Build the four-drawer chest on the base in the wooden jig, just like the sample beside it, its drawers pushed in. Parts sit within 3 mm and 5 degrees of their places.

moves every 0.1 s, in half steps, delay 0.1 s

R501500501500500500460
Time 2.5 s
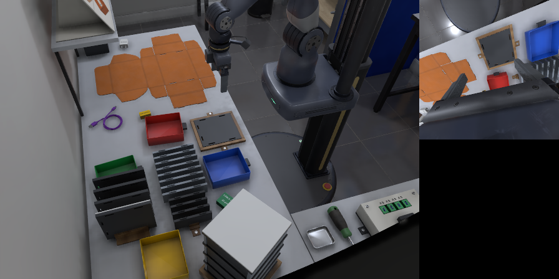C550 R509693480501600500525500403110e568584510

R486496505500500500460
R459492512500498500460
R430490520500498500460
R413486526501496499460
R413486526500496500460
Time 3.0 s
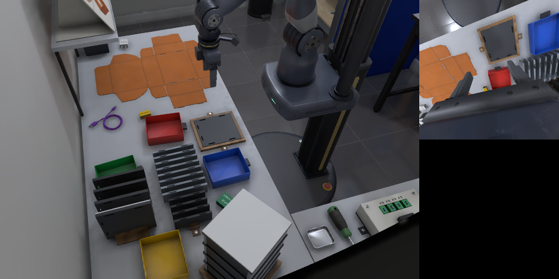C550 R498692482501600500526500404077e563585509

R426488521500496500460
R455492513500498500460
R482496507499500501462
R499498501500500503500
hold
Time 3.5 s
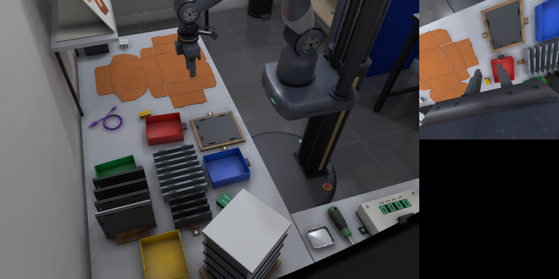C550 R485690486501600500529500404032e553588508

R501500501
hold
B499504500
B497516500
B493530500
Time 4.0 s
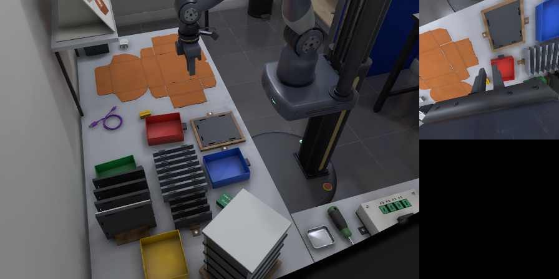C550 R485690485501600500529500404016e554588508

B490544500
B488552500
B488555500
B488554500
B489548500
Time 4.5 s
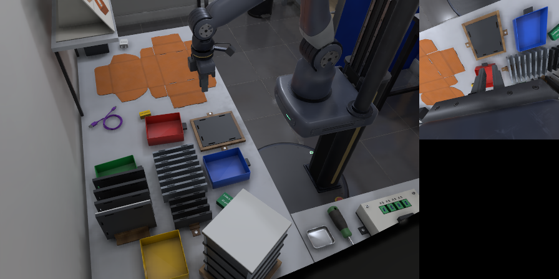C550 R497690462501600500529500404016e564588487

B491537500
B494524500
B498510500
hold
hold
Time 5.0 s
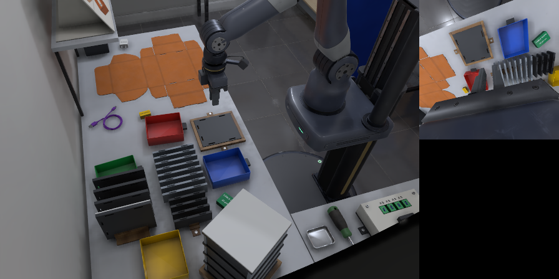C550 R504690449500600501529500404016e573588471

hold
hold
hold
hold
R501500501
R501506501e500508500
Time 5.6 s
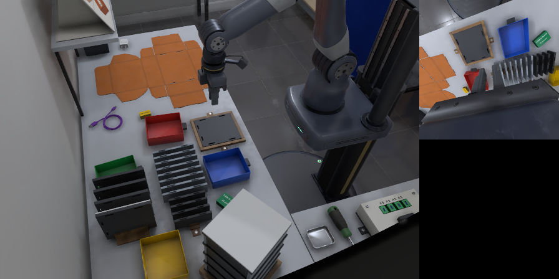C550 R504690449501600501529500404016e572588471

R501520501e500520500
R501532501e500534500
R501544501e499542499
R501552501e496546499
R500550500e496544499
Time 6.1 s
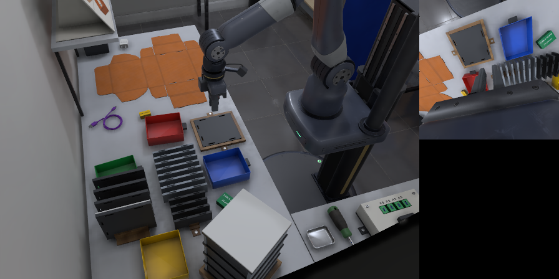C550 R504698449501600501529500404016e572595471

R500544500e499542499
R499536501e501540501
R501540501e500542500
R501538501e501540501
R501540501e500540500
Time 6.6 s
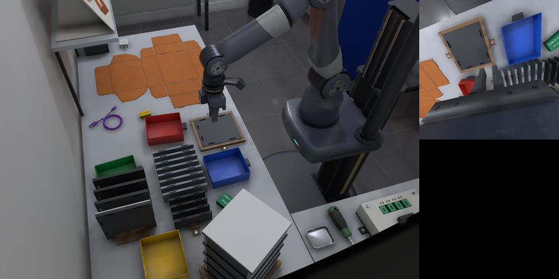C550 R504710449501600501529500404016e572606471

R501540501e500542500
R501538501e500542500
R501538501e500542500
R499540501e500542500
R500536500e501542501
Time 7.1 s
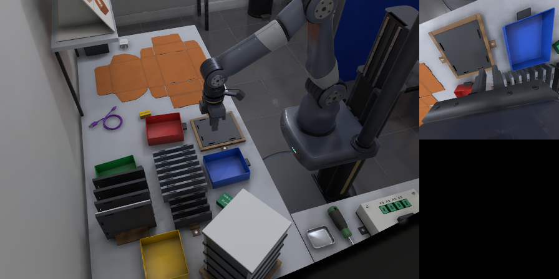C550 R504721449501600501529500404016e572617471

R501526501e507538502
R501514501e504522501
hold
hold
hold
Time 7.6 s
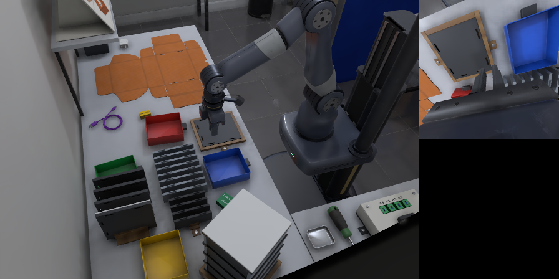C550 R503726449500600500529500404016e572625471

hold
R497500500
R476500490
R452500479
R425500472
R410500470
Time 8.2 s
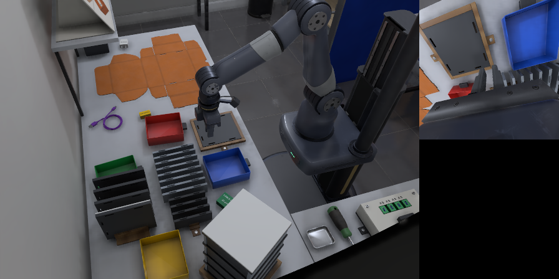C550 R498726447501600501529500404016e568627470

R401502470
R401502470500500500500
R414502475
R434504481
R462512490
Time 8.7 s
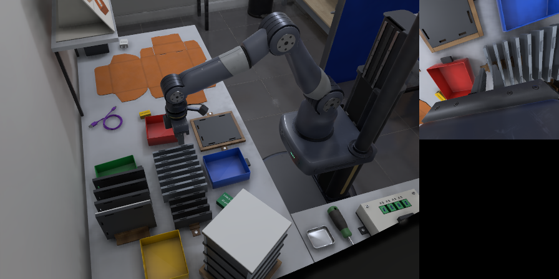C550 R473727438502600501529500404016e548639463

R487522496
R500518500
R501510501
R501504501
hold
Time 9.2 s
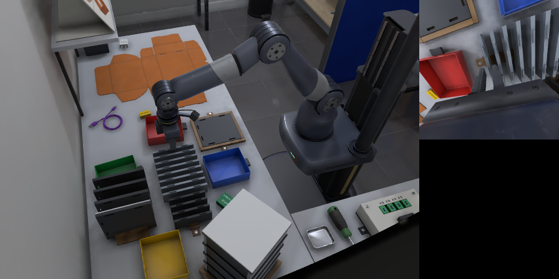C550 R468731437501600501529500404016e543644462

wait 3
R503498503
hold
hold
R501498501
hold
hold
R501516501
R501534501499500499500
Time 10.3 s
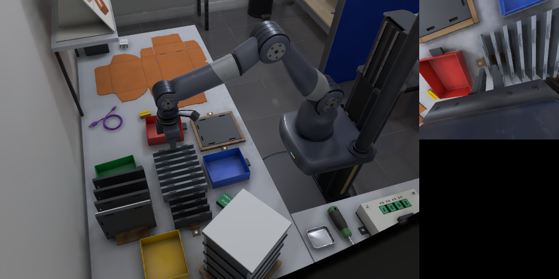C550 R468731437501600501529500404016e543644462

R503538500
R503530500
R503522500499500501500
R501512501
hold
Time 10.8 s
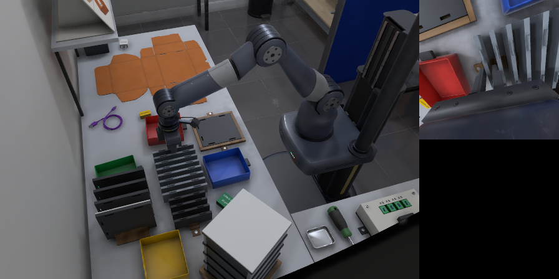C550 R468739437501600500529499404016e541646461

R501500501
R501498501500500500484
R501498501
hold
hold
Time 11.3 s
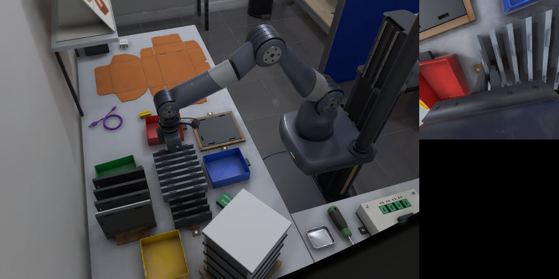C550 R468740437501600500529499404007e540646461

R501496501
R501478501
R501460501
R508456506
R520464509
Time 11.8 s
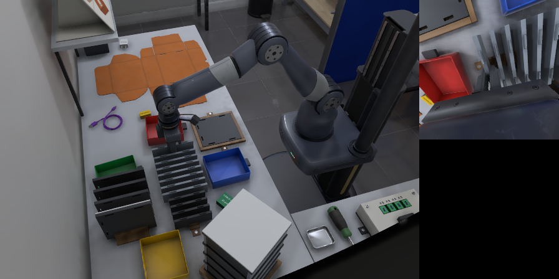C550 R468735437501600500529499404007e542645462

R544470519
R566478528499500499500
R583486534
R589494534
R593500535
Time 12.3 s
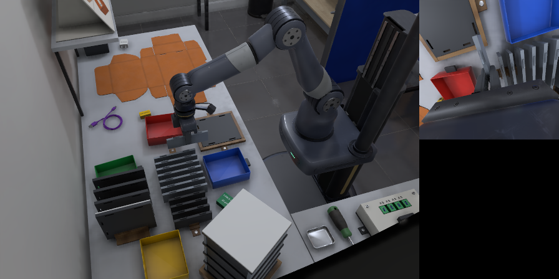C550 R484729443502600499529499404007e553635466

R590504535
R589506534
R584508532
R570508527503500500500
R549510519
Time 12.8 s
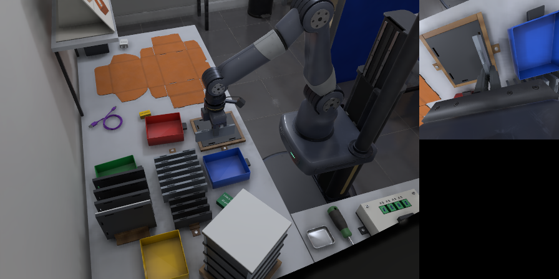C550 R507731452501600499529499404007e571625472

R527516510
R508520503
R500520500
R500516500
hold
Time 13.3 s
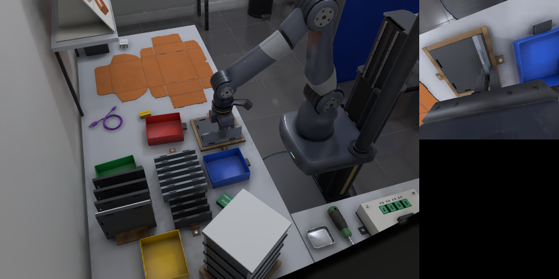C550 R512736454502600500529500404007e574624473

hold
hold
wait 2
R500502500500500503500
R499506501
R500508500
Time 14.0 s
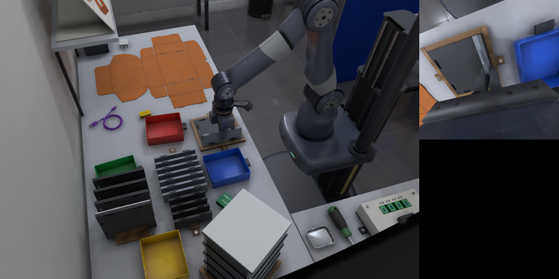C550 R512737453500600500529500404007e574624472

R501510501
R501510501
R500508503
R500504500
hold
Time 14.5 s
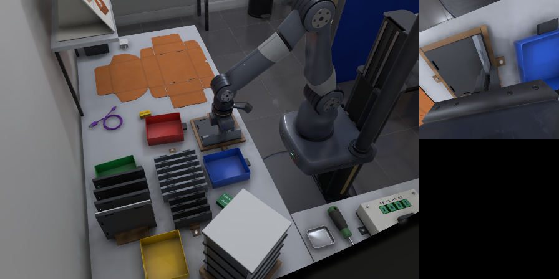C550 R512739453501600501529500404007e572625472

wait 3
R500504500499500501510
R500504500499500501509
hold
hold
R501484501
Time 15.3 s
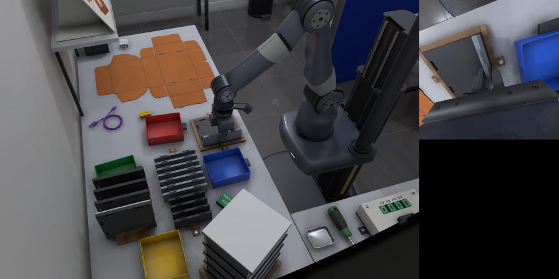C550 R512739453501600500529500404016e572625472

R501460501
R500450500
R497456494501500499500
R490464476
R480472445501500499500
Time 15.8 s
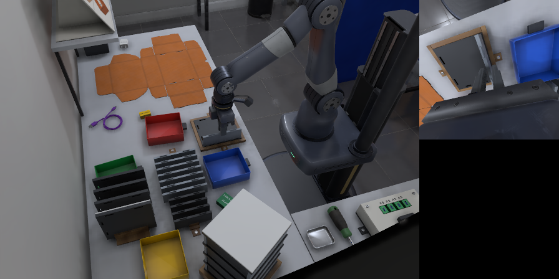C550 R511730452501600501529500404016e577623473

R474480419503500497500
R473488406
R473492401
R472494399499500499500
R472496399
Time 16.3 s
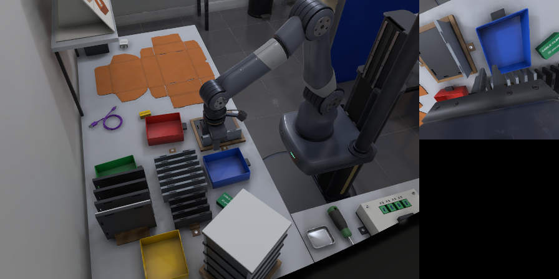C550 R504725429502600502529502404016e570627464

R472498402
R472498399
R472498399
R472500402
R472500402
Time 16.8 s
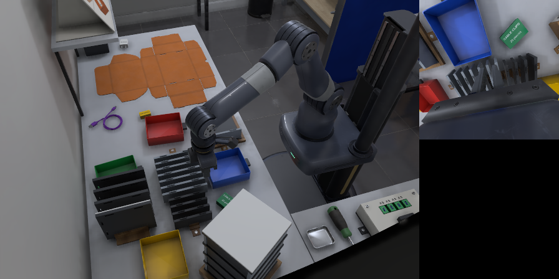C550 R496725402503600502529501404016e559636450

R472502402
R473502401497500503500
R476504409
R480506428497500503500
R485512450497500503500
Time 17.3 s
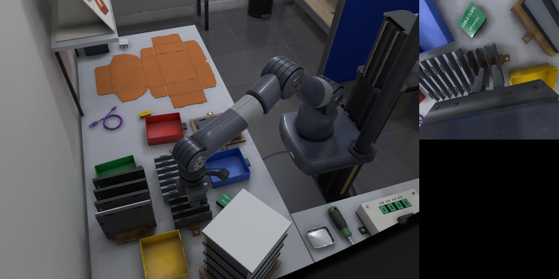C550 R489726376502600502529501404016e550653433

R493520479
R499520496
R501516501499500501500
R501506501
hold
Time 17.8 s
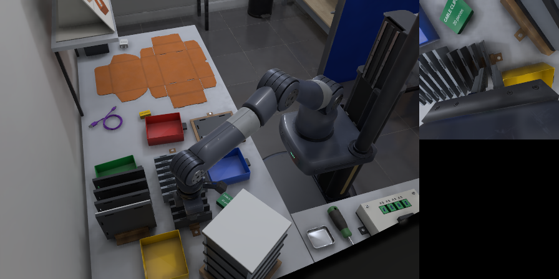C550 R488731371501600501529501404016e547660429

R500498503
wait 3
R503516503
R503534503
R503538503
R501530501
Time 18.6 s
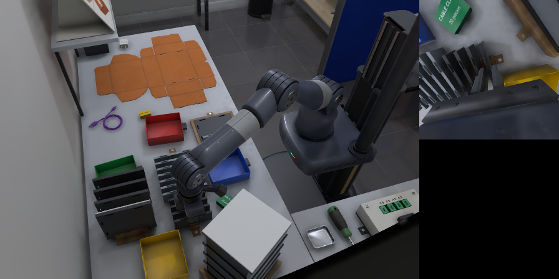C550 R488736371501600501529500404016e547660429

R501520504
R501512504499500501484
hold
hold
R501498501
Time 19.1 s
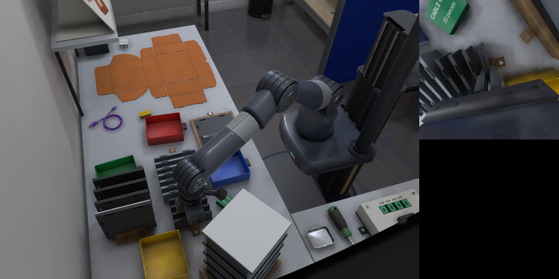C550 R488740371500600500529500404007e547661428

R501494501
R501476501
R503454503499498499500
R508438503497490497500
R515430507499480496500
R518430527497470494500
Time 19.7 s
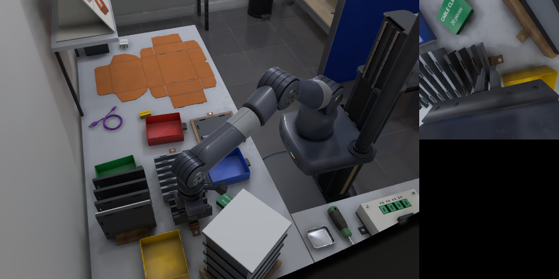C550 R488732371501600499531499405007e548658430

R515434550496464496500
R509446572496462496500
R504456585497462497500
R501464593499462499500
R498470599497462500500
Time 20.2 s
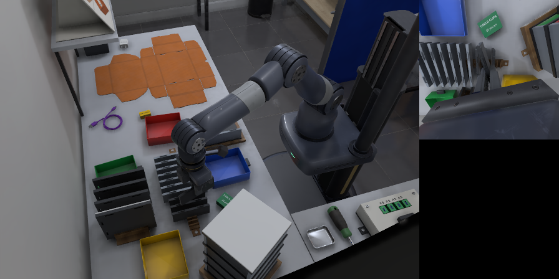C550 R491717385506600497560494420007e552646440

R497480600497462500500
R497486595497464500500
R497490598499464501500
R496492599500464503500
R494496600500464503500
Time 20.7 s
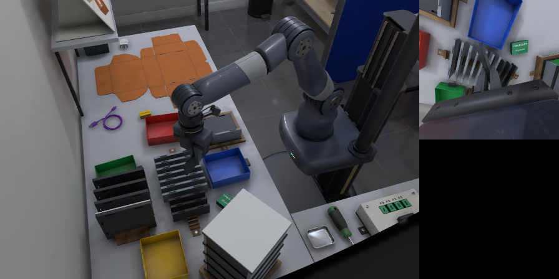C550 R490712411507600496584492446007e558635455

R496502602499462501500
R496508602500460503500
R497510603500460503500
R500514600501458504500
R501522599501456504500
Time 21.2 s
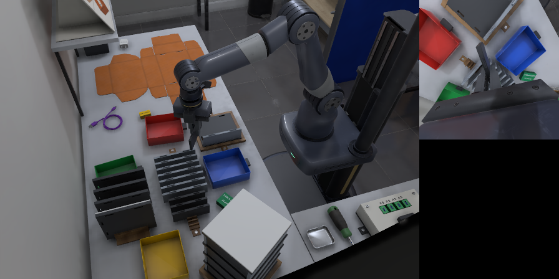C550 R489713438506600497597494478007e562630467

R504530596501454504500
R506536592501454504500
R507536574503458506500
R509538552503464506500
R508544528503478503500
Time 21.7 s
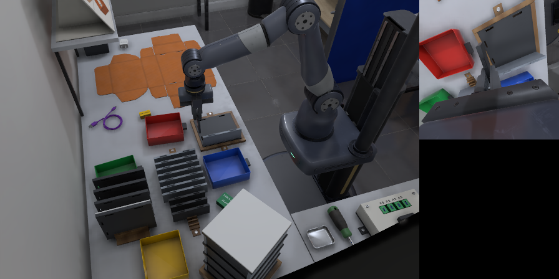C550 R490722462502600499598498519007e564628475

R504548513
R501544504
R501534501
R501524499
R501516499
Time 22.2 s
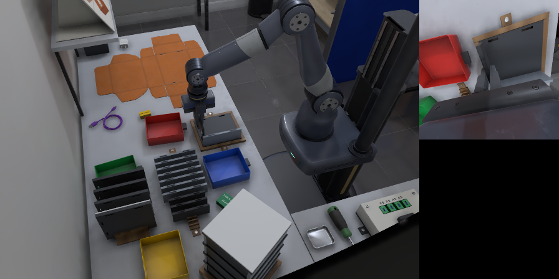C550 R491733466501600500596499528007e561630476

R503508500
hold
hold
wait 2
R502502493499500501500
R504506485
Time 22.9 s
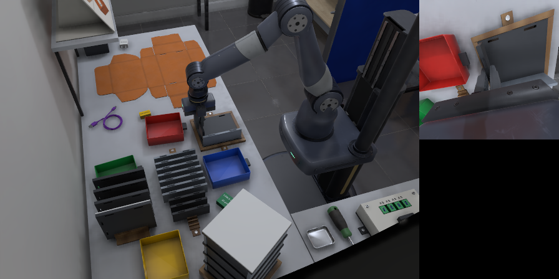C550 R491736466501600500596499528007e559630475

R504506487500498503500
R501506496
R501506501
R501508501
R501508501
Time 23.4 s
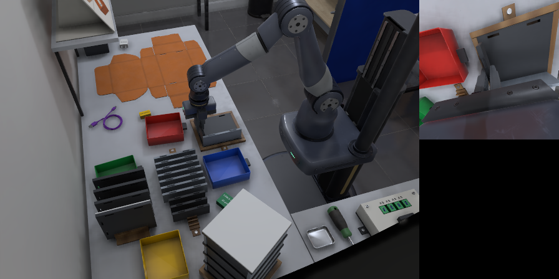C550 R491737464500600500596500529007e559630474

R501508501
hold
hold
hold
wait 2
R501502501500500500510
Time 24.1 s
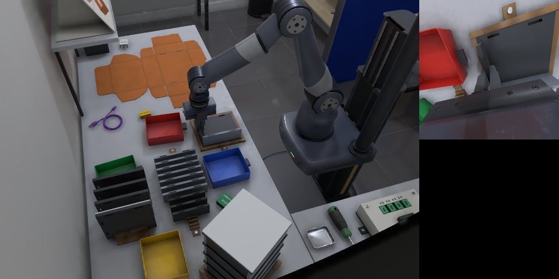C550 R491739464500600500596500529007e559631474

R501502501500500500509
hold
hold
R500486500
R500460500
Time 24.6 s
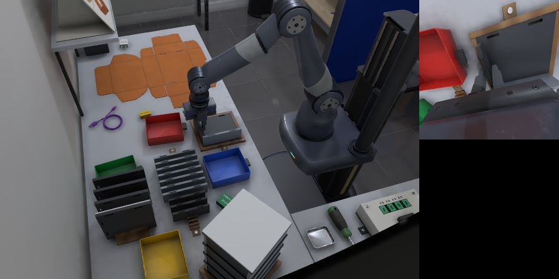C550 R491739464500600500596500529016e559631475

R503448500500504500500
R501456499500512500500
R497472494500526500500
R490480487500542500500
R483484477500552500500
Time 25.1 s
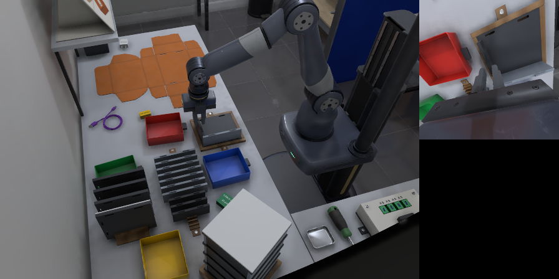C550 R491729463500600500599500516016e563628475

R478486466500558500500
R472488457499558499500
R467490449499560499500
R464492443500560500500
R463494439500558500500
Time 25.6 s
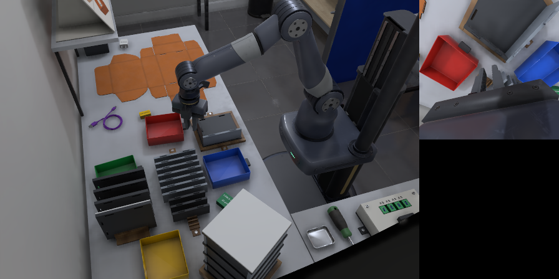C550 R483726451500600500593500462016e558631471

R460496439500558500500
R463498441500560500500
R467500446500560500500
R470504451499560501500
R477508464499556501500
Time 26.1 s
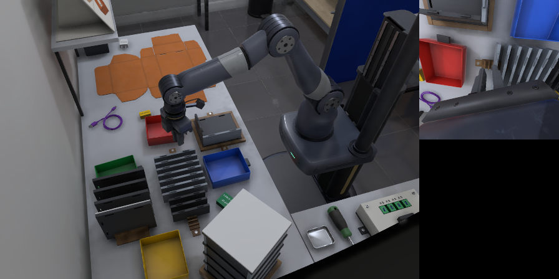C550 R473725435501600501559500419016e549639463

R486508477499550501500
R492512489499536501500
R497520497500518500500
R501522501500508500500
R503516503
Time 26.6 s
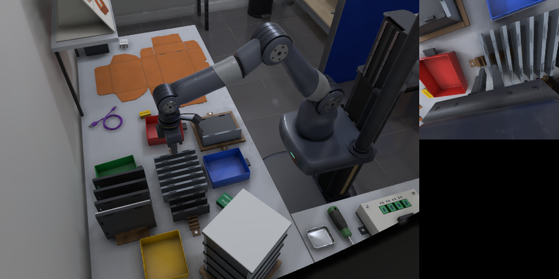C550 R470730431501600501530501404016e544644459

R501506501
R501502501
hold
hold
hold
R501514501
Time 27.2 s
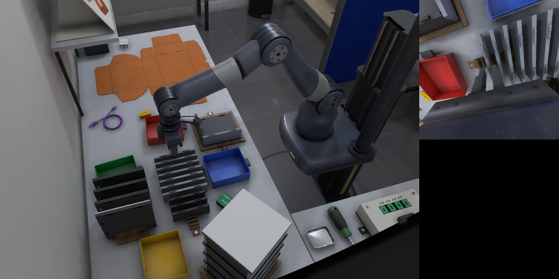C550 R470731431500600501529500404016e544644459

R501532501499500499500
R503536500
R501530501
R503520500
R501510501
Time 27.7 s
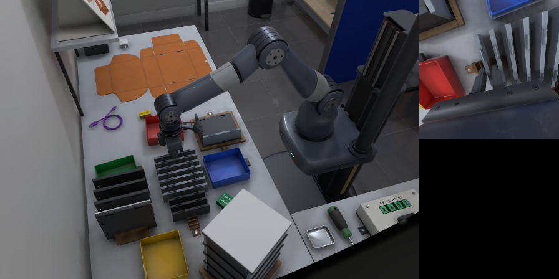C550 R470739431501600500529500404016e542646458

R501502501
hold
R501498501500500500484
hold
hold
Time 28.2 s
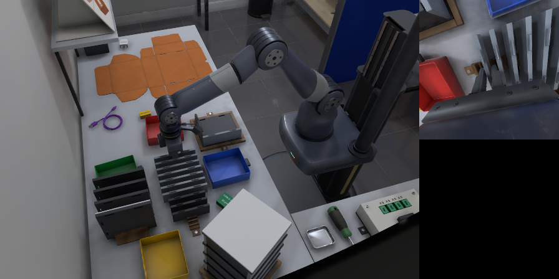C550 R470740431501600500529500404010e541647458

hold
R501494501
R501476501
R504454501
R514446506499502499500
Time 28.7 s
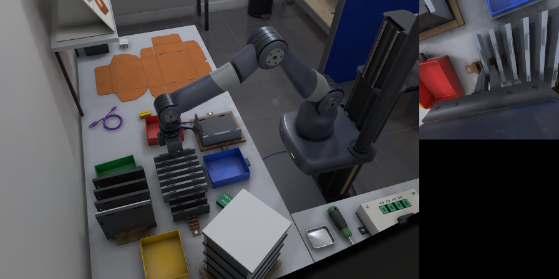C550 R470737431501600500529500404007e542646458

R524448513499504496500
R538448533499506496500
R550446555499506496500
R557454576499506496500
R558466589500504494500
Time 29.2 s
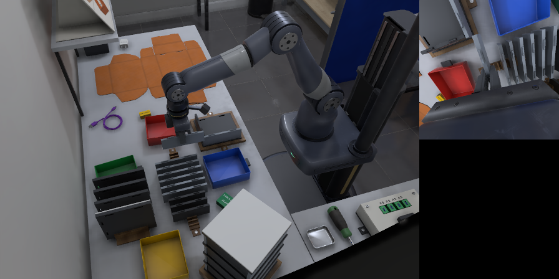C550 R479723439504600499525498403007e551637464

R554478593
R551486596501502499500
R548496596
R548502598501498501500
R548508598501496501500
